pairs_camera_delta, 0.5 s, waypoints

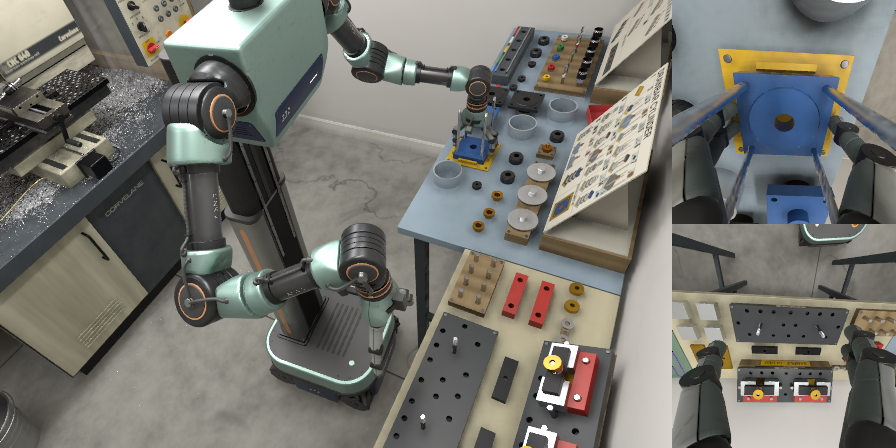R 102 199 842, 26 66 70, 38 -74 55, 126, tips 0 -75 146, 12 74 147, -12 74 147. L 444 -251 1478, 16 66 74, -86 -28 43, 98, tips 0 58 146, 12 -57 147, -12 -57 147. Base. Camera 1866, -15 -66 -74

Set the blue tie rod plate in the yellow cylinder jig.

R: position x=+1 y=+0 z=+0 | L: position x=-3 y=-13 z=-15 rotation rx=+0.3 ry=-0.5 rz=+0.5 grip=+10 thumb thumb_x=+0 thumb_y=+5 thumb_z=+0 index index_x=+0 index_y=-5 index_z=+0 middle middle_x=+0 middle_y=-5 middle_z=+0 | base forward=+0 left=+0 turn_left=+0.0
